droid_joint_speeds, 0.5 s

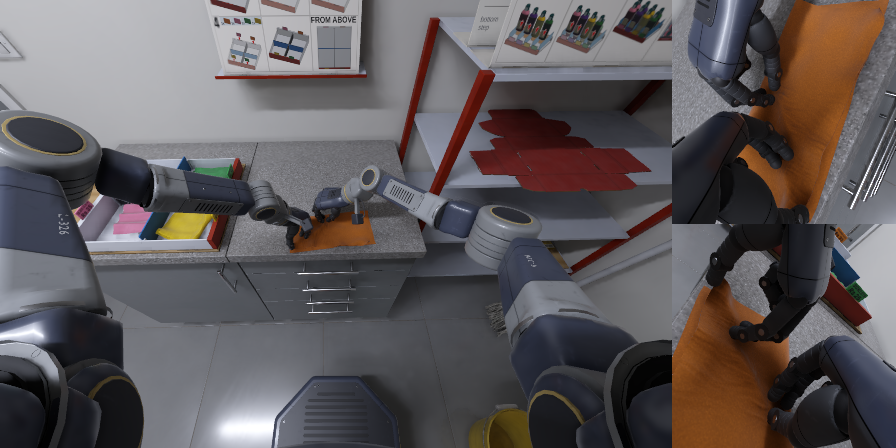R joints 11 68 -90 43 115 -43 -70, 612 33 17, 13 11 -99, 17 98 14, 4, tips 15 38 124, 24 56 125, 6 57 125, -10 40 66, -21 39 59. L joints 25 96 -132 84 84 -28 37, 525 114 23, -18 11 -98, -85 49 21, 44, tips 15 -17 125, 24 -77 125, 6 -77 125, -10 -40 66, -21 -39 60. Torso joints 652. Base. Head 0 52. Camera 110 0 636, 61 0 -79, 0 -100 0

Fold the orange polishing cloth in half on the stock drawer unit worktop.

[0.00, 0.00, 0.00, 0.00, 0.00, 0.00, 0.00, 0.95, 0.000, 0.000, 0.000, 0.000, 0.000, 0.000, 0.000, 0.000, 0.000, 0.000, 0.000, 0.000, 0.000, 0.000, 0.000, 0.03, 0.01, -0.02, 0.06, -0.07, 0.02, 0.07, 0.54, 0.000, 0.000, 0.000, 0.000, 0.000, 0.000, 0.000, 0.000, 0.000, 0.000, 0.000, 0.000, 0.000, 0.000, 0.000, 0.000, 0.000, 0.000, 0.000, 0.00, 0.00]
